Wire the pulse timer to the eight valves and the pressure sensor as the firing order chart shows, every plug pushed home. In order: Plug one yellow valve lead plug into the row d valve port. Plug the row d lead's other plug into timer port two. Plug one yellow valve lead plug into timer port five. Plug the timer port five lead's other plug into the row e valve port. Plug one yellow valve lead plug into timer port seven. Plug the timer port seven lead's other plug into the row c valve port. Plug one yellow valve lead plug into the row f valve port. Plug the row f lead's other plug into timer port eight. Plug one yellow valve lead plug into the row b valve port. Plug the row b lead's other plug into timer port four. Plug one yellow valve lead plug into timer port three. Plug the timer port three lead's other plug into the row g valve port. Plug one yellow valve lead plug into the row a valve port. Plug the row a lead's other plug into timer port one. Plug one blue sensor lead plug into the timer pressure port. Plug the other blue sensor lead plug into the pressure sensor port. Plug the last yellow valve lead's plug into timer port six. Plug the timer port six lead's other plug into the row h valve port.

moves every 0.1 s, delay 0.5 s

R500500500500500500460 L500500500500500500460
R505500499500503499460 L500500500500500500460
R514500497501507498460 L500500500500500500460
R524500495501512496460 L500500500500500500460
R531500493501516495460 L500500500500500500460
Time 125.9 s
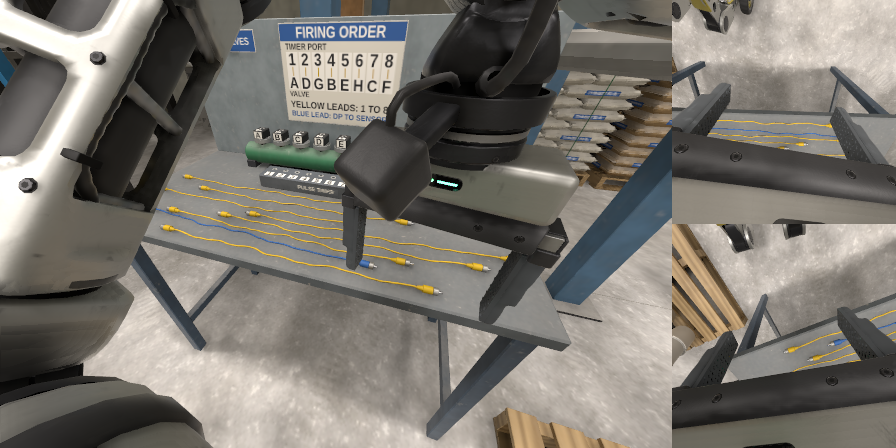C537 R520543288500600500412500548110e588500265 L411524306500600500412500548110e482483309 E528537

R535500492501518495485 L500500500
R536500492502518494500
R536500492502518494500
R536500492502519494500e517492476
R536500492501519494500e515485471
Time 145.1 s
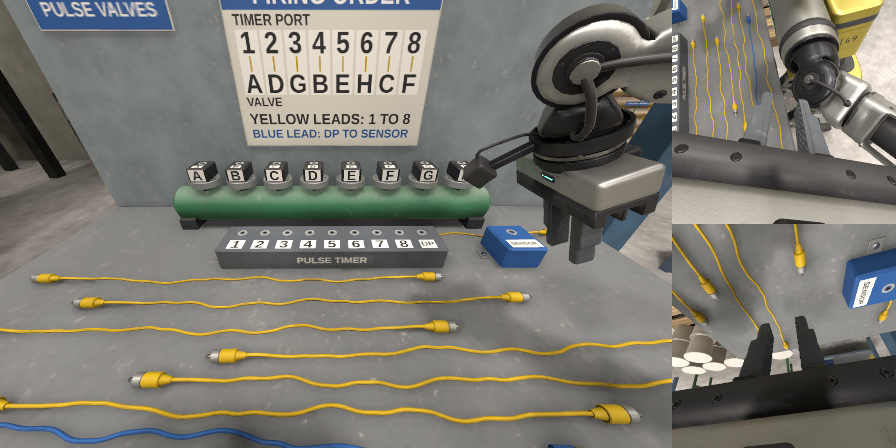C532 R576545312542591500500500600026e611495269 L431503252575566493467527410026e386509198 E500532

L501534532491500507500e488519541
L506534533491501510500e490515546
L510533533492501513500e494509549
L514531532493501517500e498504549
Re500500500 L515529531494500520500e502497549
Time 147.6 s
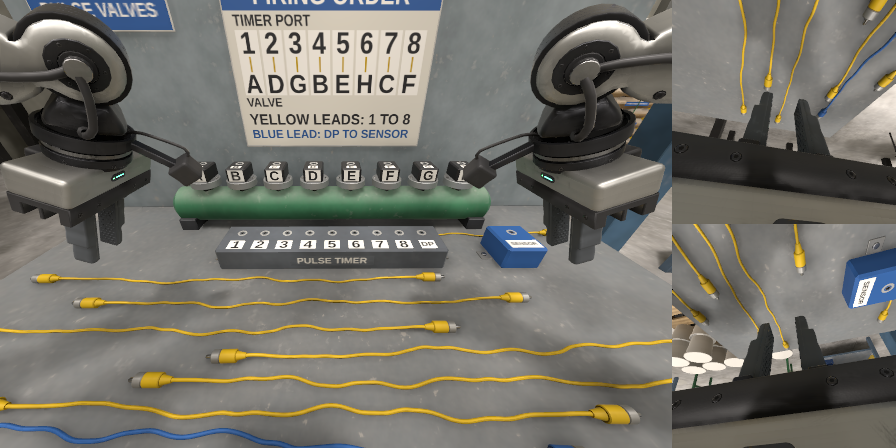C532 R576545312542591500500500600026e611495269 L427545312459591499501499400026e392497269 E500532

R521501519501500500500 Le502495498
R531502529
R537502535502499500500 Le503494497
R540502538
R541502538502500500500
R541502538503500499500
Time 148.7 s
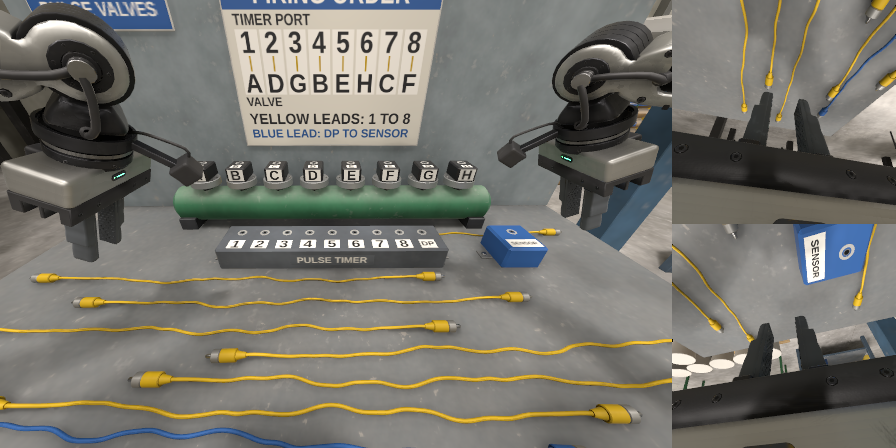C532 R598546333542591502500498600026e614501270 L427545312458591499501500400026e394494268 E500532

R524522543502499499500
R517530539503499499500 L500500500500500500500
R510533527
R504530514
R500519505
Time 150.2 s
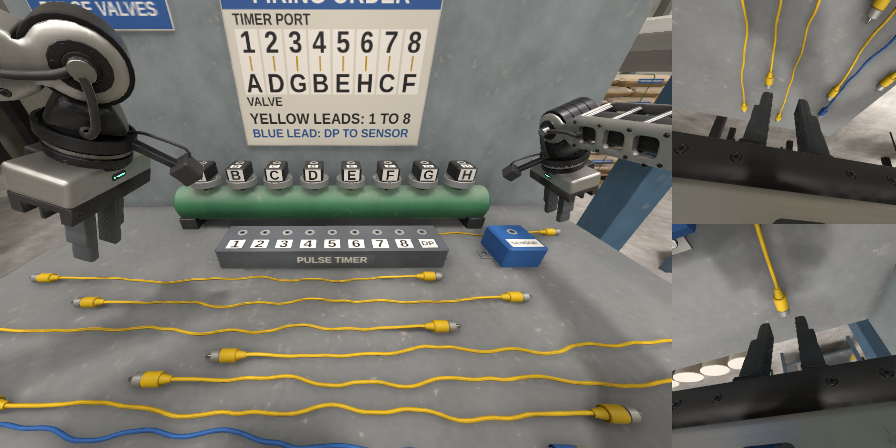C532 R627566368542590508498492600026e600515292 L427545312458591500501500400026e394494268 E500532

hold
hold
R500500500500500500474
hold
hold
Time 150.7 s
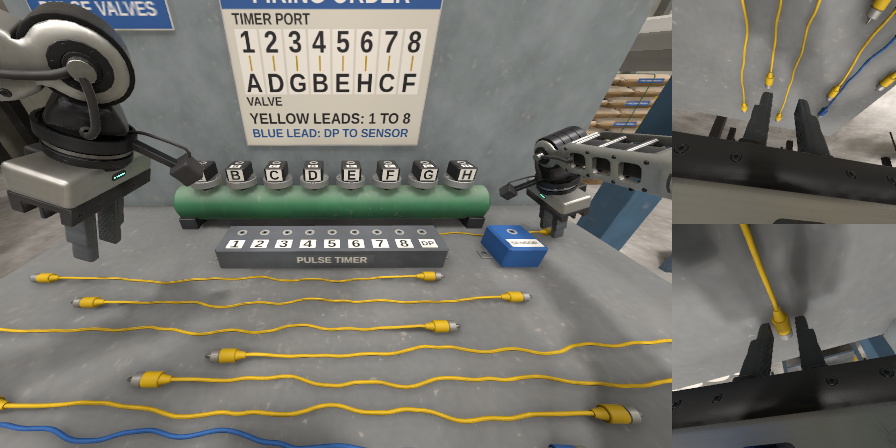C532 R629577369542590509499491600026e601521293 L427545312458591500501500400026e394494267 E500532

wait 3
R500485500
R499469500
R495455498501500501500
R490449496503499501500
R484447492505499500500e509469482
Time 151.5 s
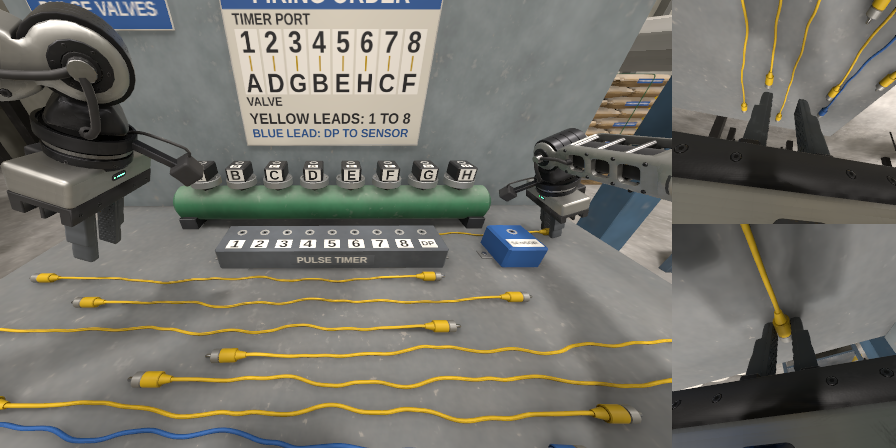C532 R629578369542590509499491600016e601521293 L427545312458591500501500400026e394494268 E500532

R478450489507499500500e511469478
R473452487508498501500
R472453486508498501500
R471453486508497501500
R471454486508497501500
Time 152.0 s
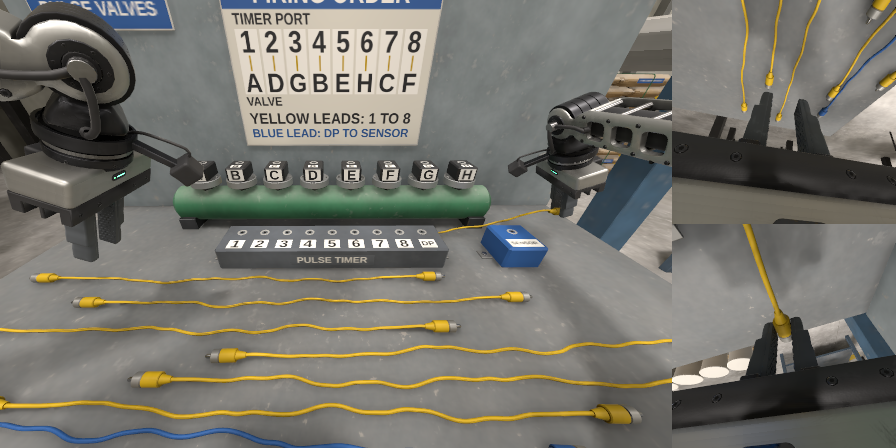C532 R626558368541590512498487599016e602510288 L427545312458591500501500400026e394494268 E500532

R471453486509498501500
R471453486509498501500
R470453487508498501500
R470453487508498501500
R470453486509497501500e492480488
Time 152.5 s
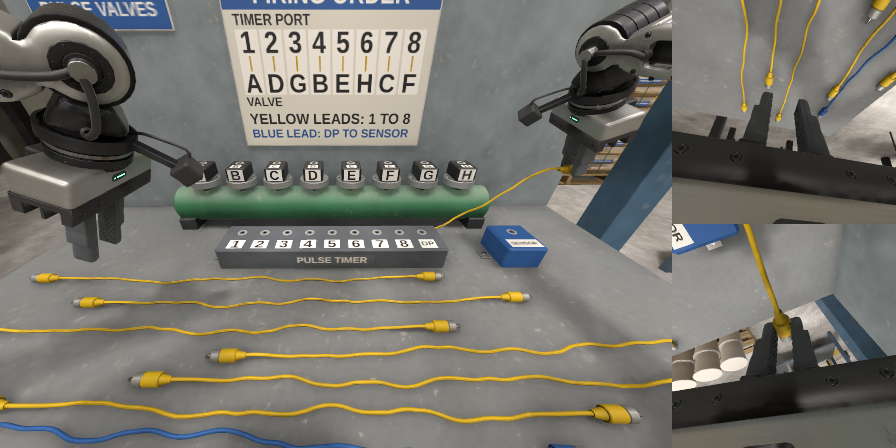C532 R613534362540588526495474596016e607500278 L427545312458591500501500400026e394494268 E500532

R470453486510497502500e491480487
R469453487510497502500
R469453488511498502500
R468453489512498503500
R468453489513497503500
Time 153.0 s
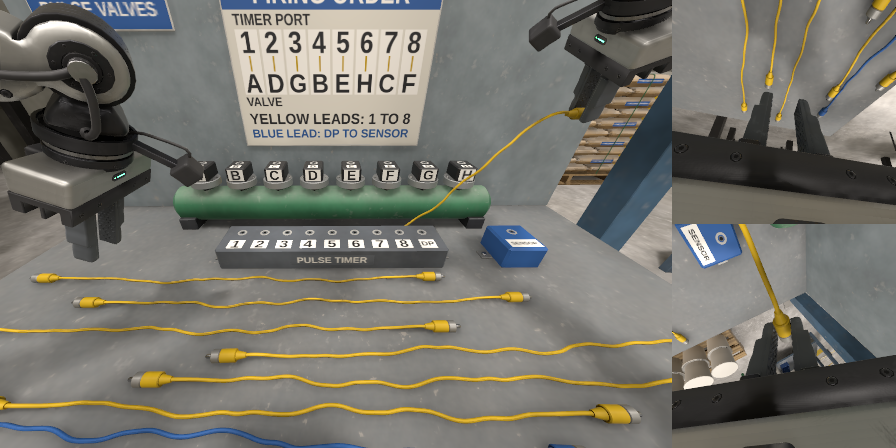C532 R596507354537582543491457590016e605488269 L427545312458591500501500400026e394494268 E500532

R467453489514497504500
R466453489516497504500
R465453490517496505500
R465453491517496505500e485485489
R465454492518496506500e485487491
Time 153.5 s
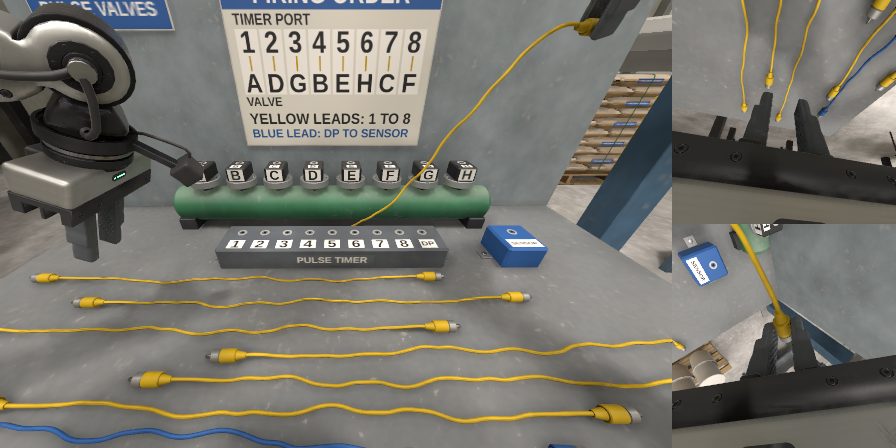C532 R579481347531573561489439579016e598479265 L427545312458591500501500400026e394494268 E500532

R465456492518496506500e487492498
R466457493518496506500e488495502
R467458493519497507500e487495504
R467458493519497507500e486495502
R467458492518496506500
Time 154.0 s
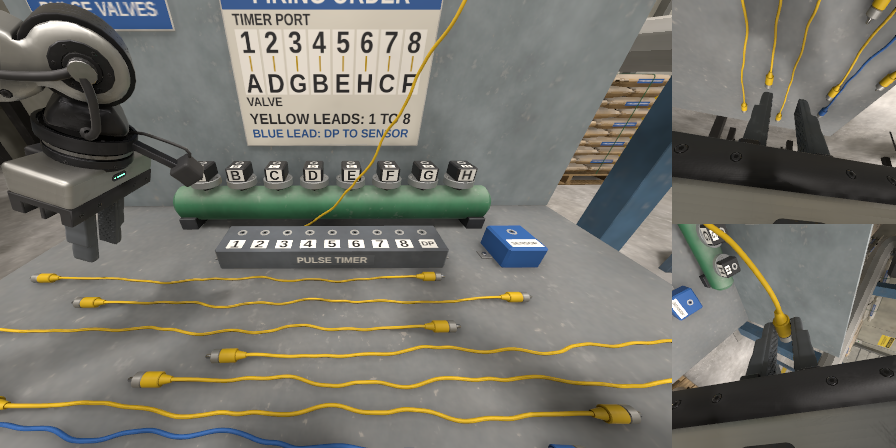C532 R563459342522556580491420559016e592473261 L427545312458591500501500400026e394494268 E500532

R467457491519496506500
R467457491519496507500e480495502
R467457491519496507500e478495504
R467457492519497506500
R467457490519497506500
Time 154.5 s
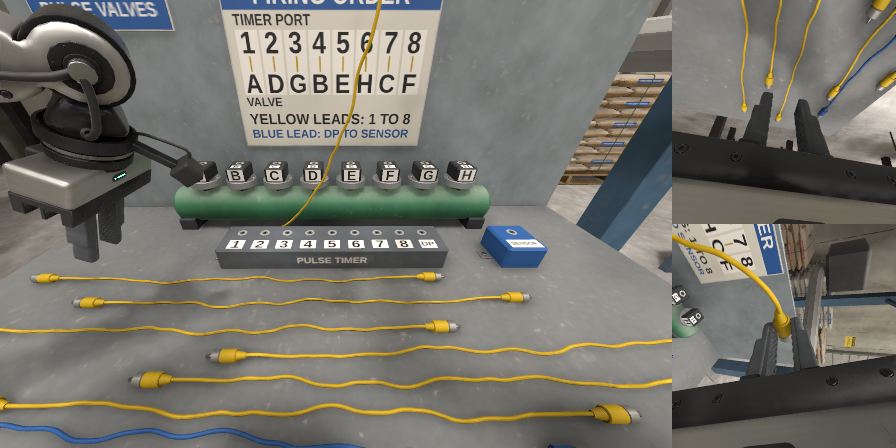C532 R545436337512529595499404529016e585470261 L427545312458591500501500400026e394494268 E500532

R467457489519496506500
R468457489519496507500
R468457489519496507500
R468458489518496507500
R472463489516497507500
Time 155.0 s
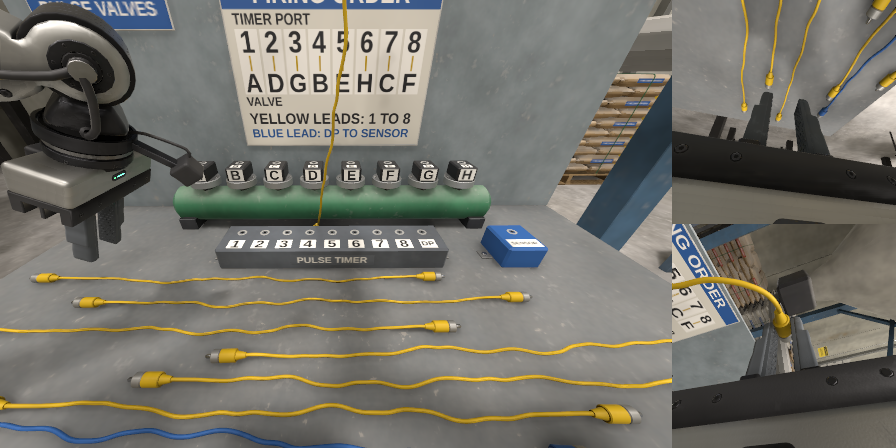C532 R525410332503493600511401492016e570465260 L427545312458591500501500400026e394494268 E500532

R492489490507498507500
R515519491496498507500
R535538494488499506500e552502506
R538546497484499504500e550506508
R535549498482499504500e545509505
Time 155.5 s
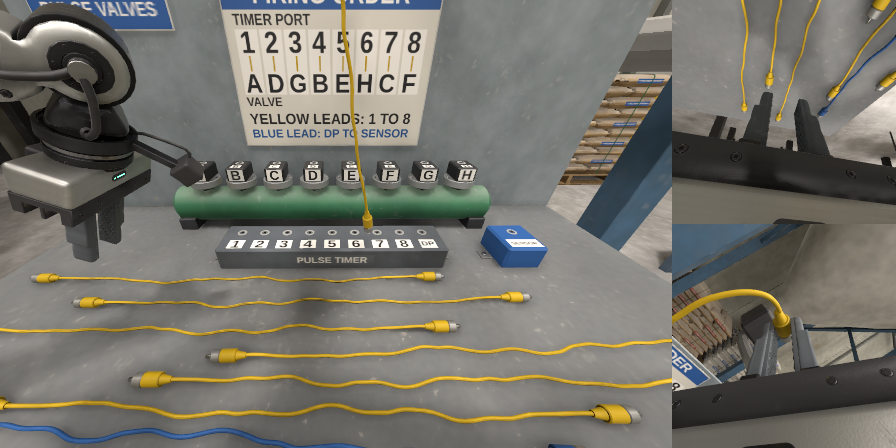C532 R508388326499461592525411463016e551464258 L427545312458591500501500400026e394494268 E500532

R536549498481500504500
R537549498481500503500
R536550499481500503500
R535550500481500504500
R535549500481500504500
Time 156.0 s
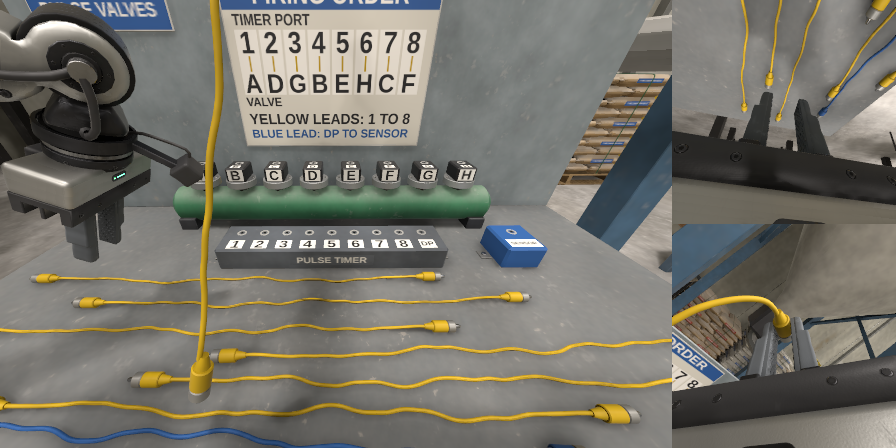C532 R517399323500470595534410472016e568465260 L427545312458591500501500400026e394494268 E500532

R535549502481499504500
R535549502482499504500
R534550503481500504500
R534550504481500504500e527521498
R533549505481500504500e526521494
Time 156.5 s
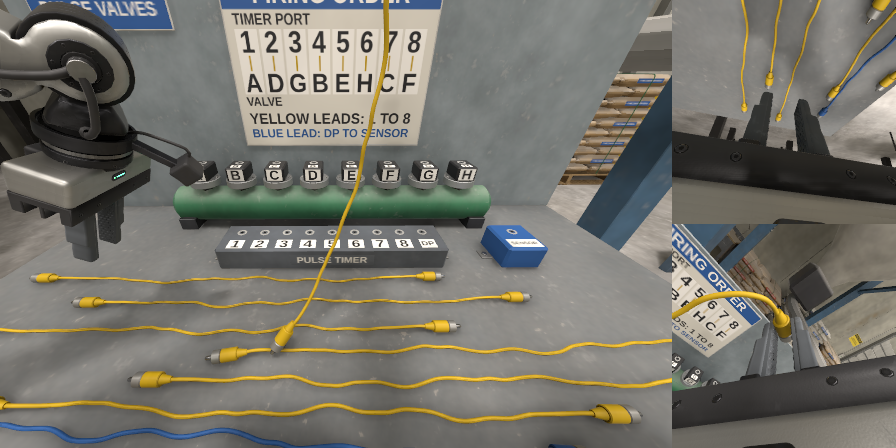C532 R538428322501506600541409505016e593474261 L427545312458591500501500400026e394494268 E500532

R534549505481499504500e524523495
R533549505481499503500
R533549506481500503500
R533549505481500504500
R533549505481500504500
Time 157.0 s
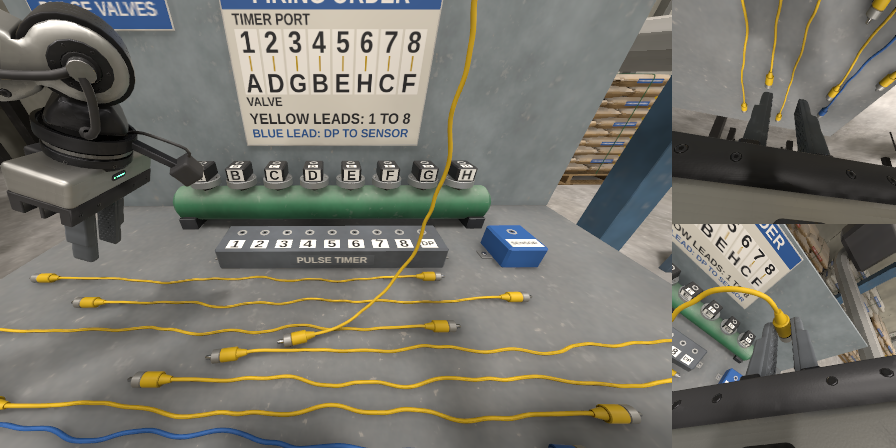C532 R555452323498536593547418532016e605483261 L427545312458591500501500400026e394494267 E500532

R533549505481499504500
R532548505481499504500
R532547504481500504500
R532546504482500503500e509517495
R527539504485500503500
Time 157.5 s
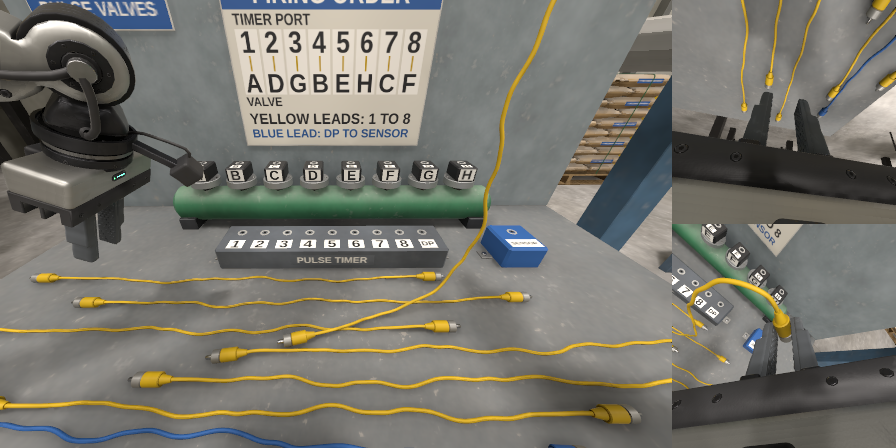C532 R574481326493568573552440561016e619499260 L427545312458591500501500400026e394494268 E500532

R521530502488500502500
R512516501493500501500
hold
R500500500
R499500500
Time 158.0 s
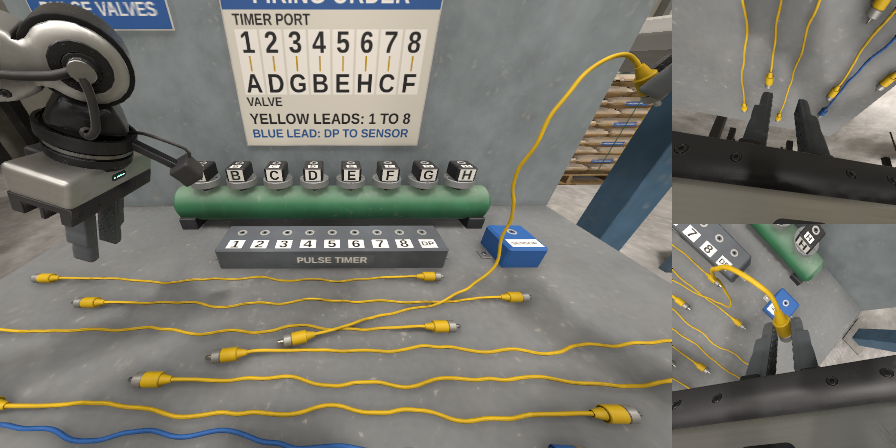C532 R590504328488586549554465576016e623508259 L427545312458591500501500400026e394494267 E500532

hold
hold
hold
hold
hold
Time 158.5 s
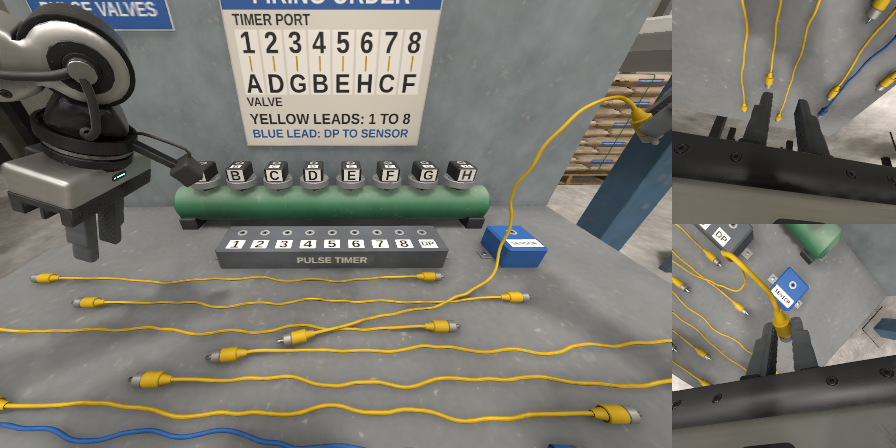C532 R596512329486591539555475580016e624511259 L427545312458591500501500400026e394494268 E500532

hold
L513502498
L527504497
L541506496
L550508495500499500500e535484523
L554509494e541484524
L554508494e542488523
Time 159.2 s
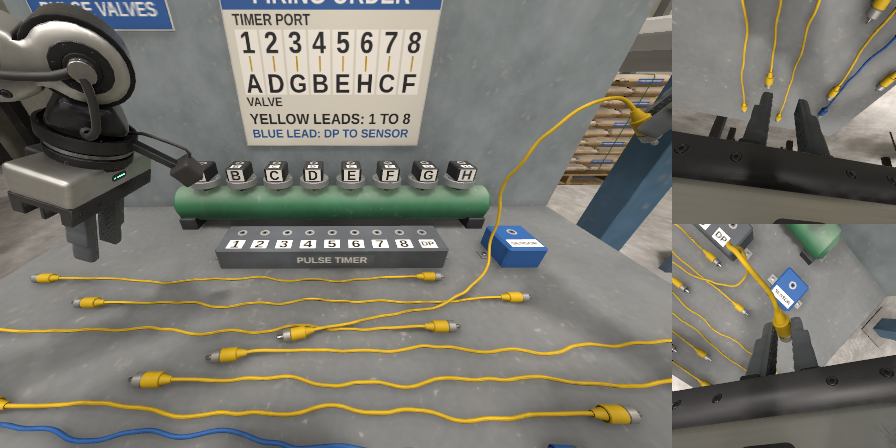C532 R595512329486591539555475580016e624511259 L428545312458591500501500400026e395494268 E500532

L553508494500499499500e544492521
L554508494e546494519
L554509494e548497518
L554510494500499500500e549500516
L551515494e548504514
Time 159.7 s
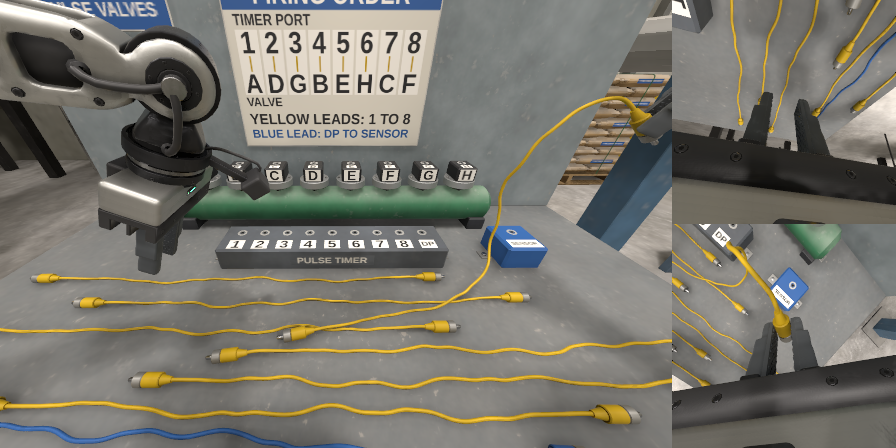C532 R595512329486591539555475580016e624511259 L449549310457590500502500400026e409488278 E500532

L545521495500499499500e543508512
L529527497
L514528499
L504518500
hold
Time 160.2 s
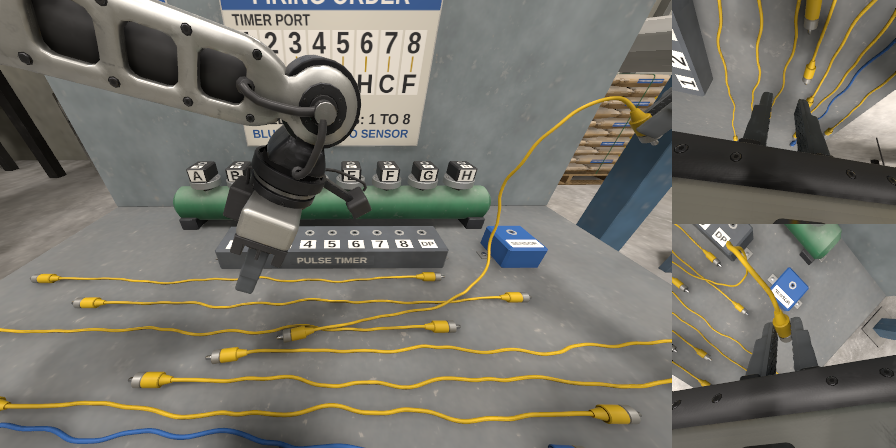C532 R595512329486591539555475580016e624511259 L478553306457590499503500400026e434485288 E500532

hold
hold
L496506500500496500500
L493513499500491500500
L490519498500488500500
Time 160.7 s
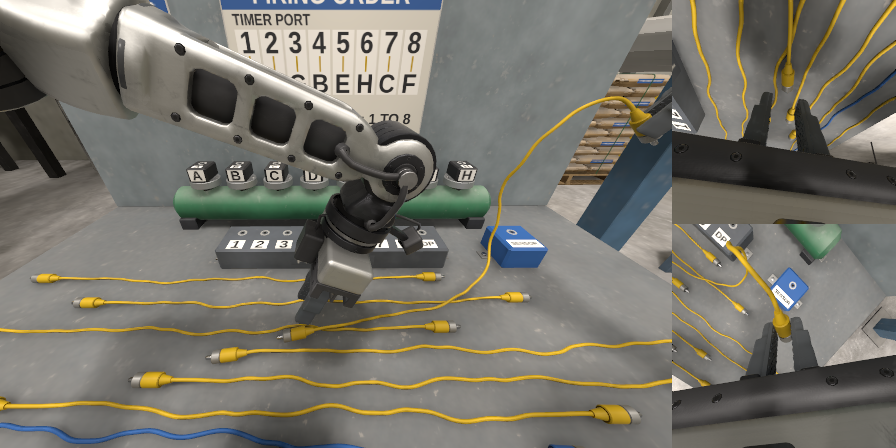C532 R595512329486591539555475580016e624511259 L491565305457590498504500400026e448490293 E500532

L490522498500487500500
L494522498500491500500
L498519499
L499511500500499500500
hold
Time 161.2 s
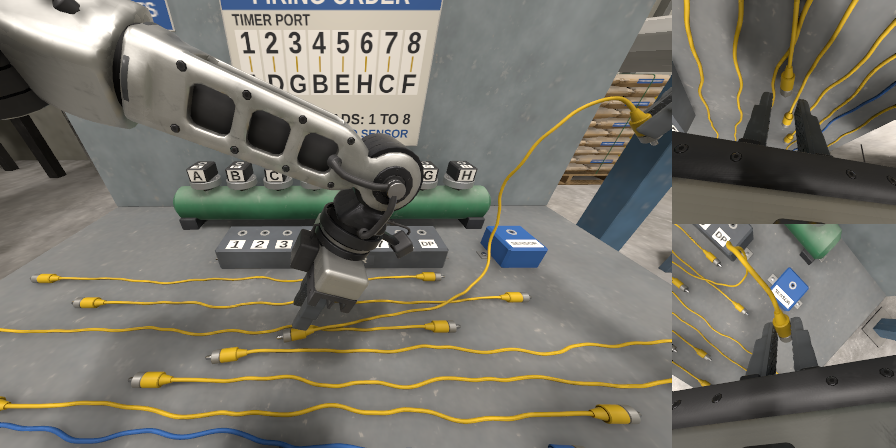C532 R595512329486591539555475580016e624511259 L489569305458591495513500401026e447491294 E500532

L500500500
L500500500500500500474
hold
hold
hold
